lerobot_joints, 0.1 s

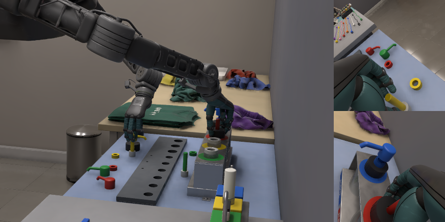R joints 69 11 -97 64 74 -35 3, 597 74 125, 0 0 -100, 57 82 0, 42, tips 14 17 124, 25 74 126, 6 74 125, -10 42 58. L joints 22 51 -63 115 71 -53 -52, 309 105 71, 1 0 -100, 13 99 0, 25, tips 15 -27 124, 24 -67 126, 6 -67 125, -10 -40 66. Torso joints 462. Base. Camera 712 -1510 559, -17 96 -23, 98 19 4
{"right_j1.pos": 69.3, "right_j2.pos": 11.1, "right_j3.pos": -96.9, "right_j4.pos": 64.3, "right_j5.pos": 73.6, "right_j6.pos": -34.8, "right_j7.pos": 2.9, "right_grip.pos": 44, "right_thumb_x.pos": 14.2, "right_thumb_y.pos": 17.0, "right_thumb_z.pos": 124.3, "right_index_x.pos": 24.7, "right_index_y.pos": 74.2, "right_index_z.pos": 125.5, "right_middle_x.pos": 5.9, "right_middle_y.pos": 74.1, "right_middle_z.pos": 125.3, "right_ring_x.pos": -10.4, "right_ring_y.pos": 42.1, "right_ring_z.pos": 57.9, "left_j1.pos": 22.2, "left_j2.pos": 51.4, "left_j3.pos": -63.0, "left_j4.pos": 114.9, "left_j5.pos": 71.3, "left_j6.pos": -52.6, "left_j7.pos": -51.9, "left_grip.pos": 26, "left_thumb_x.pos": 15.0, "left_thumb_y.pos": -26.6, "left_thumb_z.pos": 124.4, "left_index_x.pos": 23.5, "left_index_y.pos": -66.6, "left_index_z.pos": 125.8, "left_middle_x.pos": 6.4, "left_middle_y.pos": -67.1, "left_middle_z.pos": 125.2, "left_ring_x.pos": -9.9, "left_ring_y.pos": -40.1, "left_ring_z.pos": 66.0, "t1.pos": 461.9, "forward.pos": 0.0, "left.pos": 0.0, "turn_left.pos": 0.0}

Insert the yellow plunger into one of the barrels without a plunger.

{"right_j1.pos": 68.8, "right_j2.pos": 11.3, "right_j3.pos": -97.2, "right_j4.pos": 68.9, "right_j5.pos": 53.8, "right_j6.pos": -39.1, "right_j7.pos": 32.6, "right_grip.pos": 29, "right_thumb_x.pos": 19.5, "right_thumb_y.pos": 61.8, "right_thumb_z.pos": 107.4, "right_index_x.pos": 21.7, "right_index_y.pos": 50.6, "right_index_z.pos": 119.1, "right_middle_x.pos": 5.2, "right_middle_y.pos": 50.3, "right_middle_z.pos": 116.2, "right_ring_x.pos": -10.4, "right_ring_y.pos": 42.6, "right_ring_z.pos": 55.9, "left_j1.pos": 22.2, "left_j2.pos": 51.4, "left_j3.pos": -63.1, "left_j4.pos": 114.9, "left_j5.pos": 71.2, "left_j6.pos": -52.5, "left_j7.pos": -51.9, "left_grip.pos": 27, "left_thumb_x.pos": 15.2, "left_thumb_y.pos": -26.9, "left_thumb_z.pos": 124.6, "left_index_x.pos": 23.6, "left_index_y.pos": -66.8, "left_index_z.pos": 125.9, "left_middle_x.pos": 6.3, "left_middle_y.pos": -67.2, "left_middle_z.pos": 125.6, "left_ring_x.pos": -9.6, "left_ring_y.pos": -40.1, "left_ring_z.pos": 66.3, "t1.pos": 462.1, "forward.pos": 0.0, "left.pos": -0.1, "turn_left.pos": 0.0}
